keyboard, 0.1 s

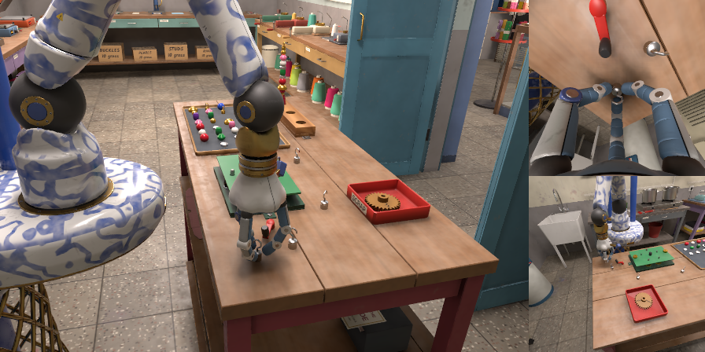R -5 426 594, 0 100 0, 58 0 -82, 17, tips 0 -17 146, 14 8 145, -14 8 145. Base. Camera 1300, 1 44 90, 100 -2 0

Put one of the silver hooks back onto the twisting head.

> f2 x7 thumb 0 3 -1 index -3 -1 -2 middle 3 -2 -2
